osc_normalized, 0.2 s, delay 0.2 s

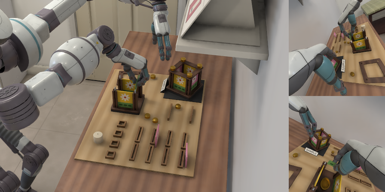R 677 274 149, 3 14 -99, 96 27 7, 0, tips 21 47 152, 33 66 155, 9 67 154. L 653 512 167, 0 -2 -100, -72 70 -1, 119, tips 21 14 152, 30 -130 154, 6 -130 154. Base. Camera 1351 -858 1114, -39 68 -62, 87 49 0

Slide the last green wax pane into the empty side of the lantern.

[-0.002, -0.010, -0.011, 0.000, 0.000, 0.000, 0.99, 0.000, 0.000, 0.000, 0.000, 0.000, 0.000, 0.000, 0.000, 0.000, 0.000, 0.000, 0.000, 0.000, 0.000, 0.000, -1.00, 0.000, 0.000, 0.000, 0.000, 0.000, 0.000, 0.000, 0.000, 0.000, 0.000, 0.000, 0.000]
